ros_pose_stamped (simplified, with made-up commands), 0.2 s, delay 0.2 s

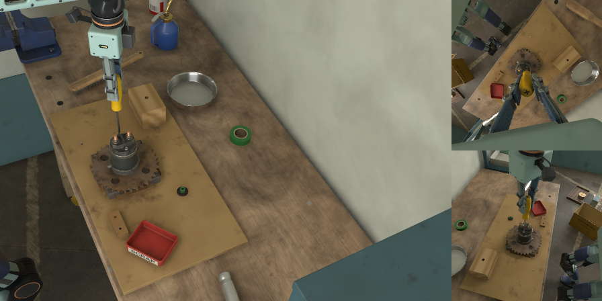R 468 86 290, -1 -1 -100, 55 84 -1, 26. Camera 225 -786 1125, 35 55 -76, 89 -46 8
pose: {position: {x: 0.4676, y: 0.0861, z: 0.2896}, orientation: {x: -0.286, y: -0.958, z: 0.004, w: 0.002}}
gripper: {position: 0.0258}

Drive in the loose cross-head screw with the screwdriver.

pose: {position: {x: 0.4678, y: 0.0866, z: 0.2803}, orientation: {x: -0.377, y: -0.926, z: 0.004, w: 0.002}}
gripper: {position: 0.0000}
